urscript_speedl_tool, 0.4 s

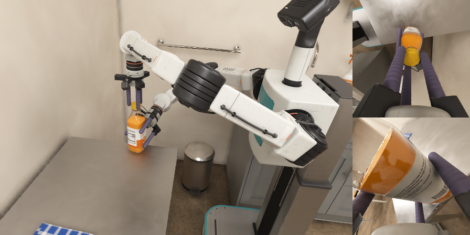R -134 617 848, -40 28 -87, -91 0 42, 99. L -141 463 869, 0 100 0, -100 0 4, 40. Camera 697, 3 51 86, 100 -6 0

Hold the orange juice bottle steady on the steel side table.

speedl(in_tool([0.000, 0.000, 0.000, 0.00, 0.00, 0.00]), a=5) # right
rq_move(48) # right
speedl(in_tool([-0.001, 0.001, 0.001, 0.00, 0.00, 1.51]), a=5) # left
rq_move(186) # left
